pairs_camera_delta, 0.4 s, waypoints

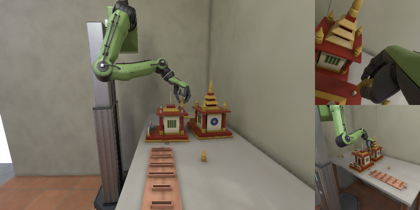R 135 -22 781, 7 98 20, 97 -2 -26, 11, tips 15 35 123, 24 61 125, 6 61 125, -11 42 56. Base. Camera 354, -3 -98 -19

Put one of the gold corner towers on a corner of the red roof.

position x=+0 y=+9 z=+3 rotation rx=+0.1 ry=-0.2 rz=+0.0 grip=-11 thumb thumb_x=+1 thumb_y=+10 thumb_z=-3 index index_x=-1 index_y=-5 index_z=-2 middle middle_x=+0 middle_y=-5 middle_z=-2 ring ring_x=+0 ring_y=+0 ring_z=+0 | base forward=+0 left=+0 turn_left=+0.0
